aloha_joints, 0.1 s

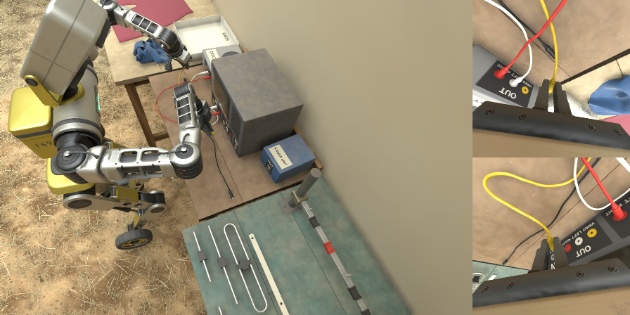R joints 95 20 -97 104 -109 94 -64, 461 -66 878, 35 -22 -91, 53 85 0, 10. L joints 90 67 -93 117 -115 88 -90, 451 339 877, 31 26 -91, -64 77 0, 10. Torso joints 326. Base. Camera 315 -667 1732, 22 46 -86, 95 -31 7
[1.577, 1.175, -1.620, 2.033, -2.006, 1.531, -1.571, 0.09, 1.654, 0.341, -1.702, 1.810, -1.904, 1.639, -1.111, 0.09, 0.326, 0.000, 0.000, 0.000]

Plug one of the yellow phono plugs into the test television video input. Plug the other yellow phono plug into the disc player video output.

[1.571, 1.201, -1.613, 2.010, -2.000, 1.443, -1.764, 0.00, 1.651, 0.243, -1.697, 1.743, -1.916, 1.596, -1.218, 0.00, 0.326, 0.000, 0.000, 0.000]
